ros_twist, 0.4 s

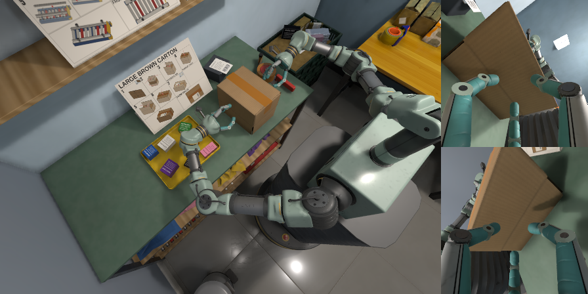R 566 -186 949, -2 91 -41, -2 -41 -91, 60, tips 0 -36 146, 30 17 145, -37 21 146. L 567 100 954, 1 -99 -14, 0 -14 99, 63, tips 0 40 147, 34 -19 146, -34 -20 147. Base. Camera 165 466 1782, 33 -24 -91, -68 -73 -5

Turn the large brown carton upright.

right_twist: {linear: {x: 0.006, y: 0.024, z: 0.003}, angular: {x: 0.31, y: -0.03, z: -0.01}}
right_gripper: {position: 0.064}
right_thumb: {thumb_x: 0.000, thumb_y: -0.003, thumb_z: -0.001}
right_index: {index_x: 0.000, index_y: 0.000, index_z: 0.000}
right_middle: {middle_x: 0.004, middle_y: -0.003, middle_z: -0.001}
left_twist: {linear: {x: 0.000, y: 0.000, z: 0.000}, angular: {x: 0.00, y: 0.00, z: 0.00}}
left_gripper: {position: 0.064}
left_thumb: {thumb_x: 0.000, thumb_y: 0.000, thumb_z: 0.000}
left_index: {index_x: 0.000, index_y: 0.000, index_z: 0.000}
left_middle: {middle_x: 0.000, middle_y: 0.000, middle_z: 0.000}
cmd_vel: {linear: {x: 0.000, y: 0.000}, angular: {z: 0.000}}
